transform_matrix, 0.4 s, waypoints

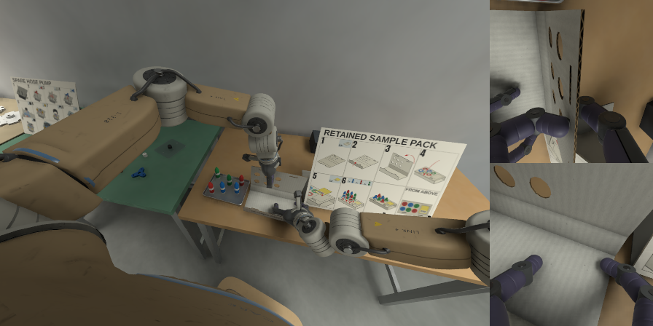R 458 37 16, 64 38 -66, 52 -86 0, 62, tips 0 -40 146, 0 39 147. L 498 119 108, 37 -10 -92, 91 22 34, 0, tips 0 -4 144, 0 -9 106. Base. Camera 93 36 576, 63 31 -71, 44 -90 0
right matrix: 0.565 0.515 0.644 0.458 0.342 -0.857 0.385 0.037 0.751 0.003 -0.661 0.016; gripper: 0.062; thumb: 0.000 -0.040 0.146; index: 0.000 0.039 0.147
left matrix: -0.173 0.913 0.370 0.498 0.970 0.224 -0.099 0.119 -0.173 0.342 -0.924 0.108; gripper: 0.000; thumb: 0.000 -0.004 0.144; index: 0.000 -0.009 0.106
base: 0.000 0.000 0.000

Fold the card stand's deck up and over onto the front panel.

right matrix: 0.574 0.516 0.636 0.456 0.354 -0.856 0.376 0.036 0.739 0.009 -0.674 0.006; gripper: 0.063; thumb: 0.000 -0.040 0.147; index: 0.000 0.040 0.147
left matrix: -0.171 0.936 0.307 0.493 0.970 0.215 -0.115 0.119 -0.173 0.278 -0.945 0.122; thumb: 0.000 -0.015 0.138; index: 0.000 -0.006 0.106
